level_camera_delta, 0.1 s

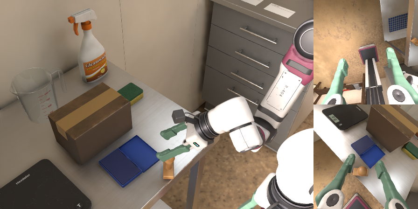R 21 676 528, -72 68 11, 15 0 99, 56. L 192 548 239, 0 100 0, -73 0 68, 100. Camera 793, 0 71 71, 100 0 0

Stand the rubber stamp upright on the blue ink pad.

R501508500500500500500 L500500500
